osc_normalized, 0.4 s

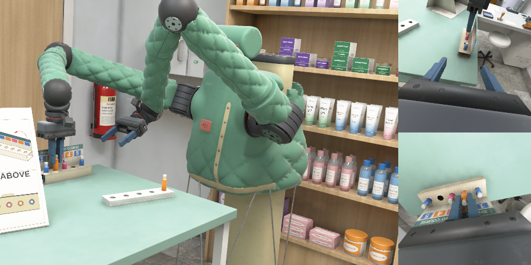R 733 -127 68, 0 0 -100, 99 14 0, 14. L 500 -156 100, 88 12 -46, 14 -99 -1, 80. Camera 1449 1197 467, -70 -69 -19, -71 70 8

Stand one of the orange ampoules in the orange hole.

[-0.002, -0.004, -0.067, 0.000, 0.000, 0.000, 0.82, 0.000, 0.000, 0.000, 0.000, 0.000, 0.000, -0.46]
